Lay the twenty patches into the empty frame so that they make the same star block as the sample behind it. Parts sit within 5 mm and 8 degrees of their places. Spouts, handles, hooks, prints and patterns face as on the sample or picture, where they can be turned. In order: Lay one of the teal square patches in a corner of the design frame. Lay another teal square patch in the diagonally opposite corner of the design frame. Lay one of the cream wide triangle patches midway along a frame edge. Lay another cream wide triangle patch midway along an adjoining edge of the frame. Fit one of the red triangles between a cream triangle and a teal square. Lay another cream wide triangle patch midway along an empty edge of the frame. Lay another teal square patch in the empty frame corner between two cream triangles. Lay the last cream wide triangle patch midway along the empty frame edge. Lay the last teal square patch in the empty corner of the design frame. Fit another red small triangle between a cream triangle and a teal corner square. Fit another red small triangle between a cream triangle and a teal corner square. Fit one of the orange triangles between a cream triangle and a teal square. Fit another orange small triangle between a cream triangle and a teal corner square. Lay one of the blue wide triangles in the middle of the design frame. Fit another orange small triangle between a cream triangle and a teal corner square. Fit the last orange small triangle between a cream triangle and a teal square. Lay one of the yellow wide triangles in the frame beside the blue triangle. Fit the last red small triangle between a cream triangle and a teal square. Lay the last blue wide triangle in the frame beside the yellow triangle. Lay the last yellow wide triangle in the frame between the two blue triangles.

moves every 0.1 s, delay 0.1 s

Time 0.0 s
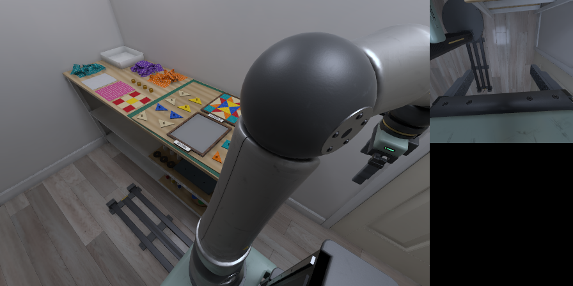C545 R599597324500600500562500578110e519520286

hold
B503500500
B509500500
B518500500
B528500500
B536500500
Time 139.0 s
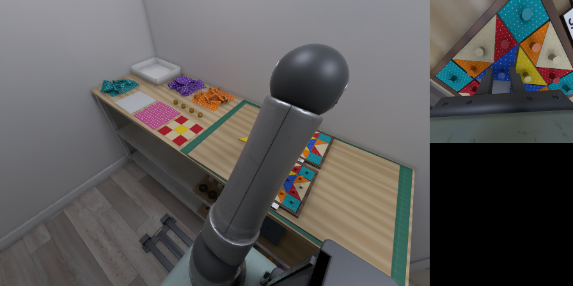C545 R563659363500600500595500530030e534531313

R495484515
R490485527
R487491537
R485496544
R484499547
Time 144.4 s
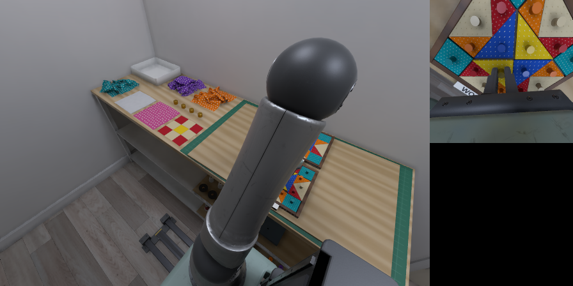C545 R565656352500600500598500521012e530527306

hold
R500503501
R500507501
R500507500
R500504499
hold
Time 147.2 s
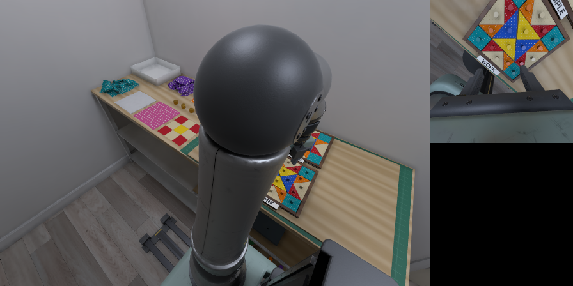C545 R559624346500600500598500521070e509519286

hold
hold
hold
hold
hold
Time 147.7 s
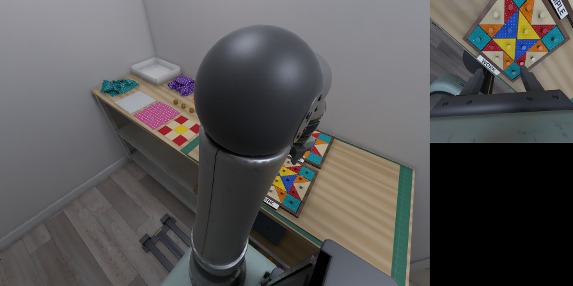C545 R559624346500600500598500521070e509519286

done
